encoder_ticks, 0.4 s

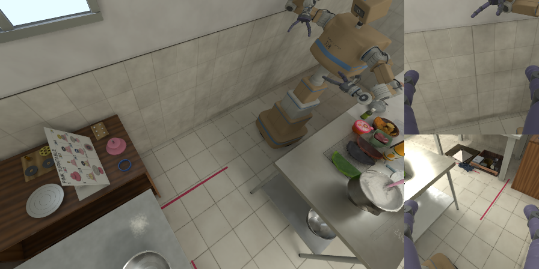R joints 96 49 -41 132 -79 2 -135, 404 -136 534, 58 65 -50, 72 -69 -6, 126, tips 0 -74 146, 0 74 147. L joints 83 61 -61 66 -76 70 121, 436 292 498, 7 -99 -7, -100 -7 -5, 126, tips 0 75 146, 0 -74 147. Torso joints 628. Base. Camera 1611 844 1235, -25 -46 -85, -93 36 7
3140,2611,1577,3545,1151,2065,509,126,0,-74,146,0,74,147,2994,2737,1358,2798,1186,2847,3420,126,0,75,146,0,-74,147,628,0,0,2048

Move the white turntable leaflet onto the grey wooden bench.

3139,2610,1576,3540,1151,2065,504,126,0,-74,146,0,74,147,2999,2735,1350,2794,1188,2850,3420,126,0,75,146,0,-74,147,628,6,-1,2054
